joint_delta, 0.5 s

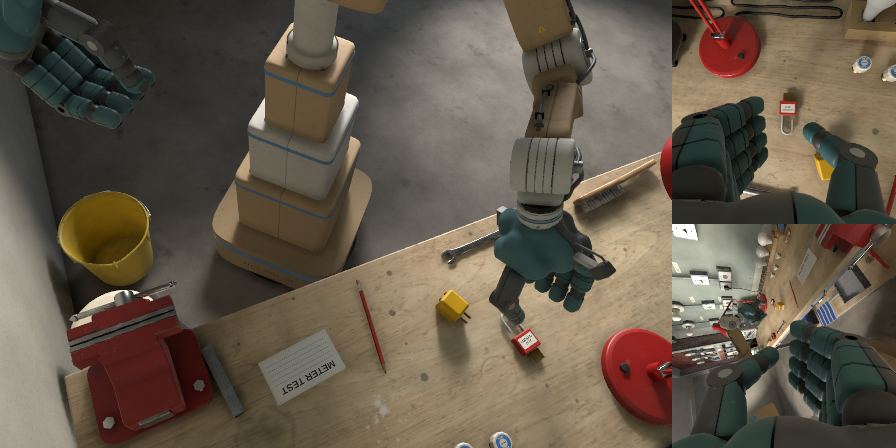R joints 36 26 93 90 -97 128, 541 -88 1214, 0 87 -49, 0 -49 -87, 14, tips 0 -21 180, 43 19 184, 14 19 184, -14 19 184, -43 19 184. L joints 14 47 96 21 -98 146, 504 585 1017, 19 43 -88, 81 -57 -10, 54, tips 0 42 181, 43 -38 184, 14 -38 184, -14 -38 184, -43 -38 184. Torso joints 663. Camera 916 290 1707, -51 -7 -86, -34 93 13

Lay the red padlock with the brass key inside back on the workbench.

R500499500498500501499t500500500i500500500m500500500r500500500l500500500 L484476563436470517501t500501500i500500500m500500500r500500500l500500500
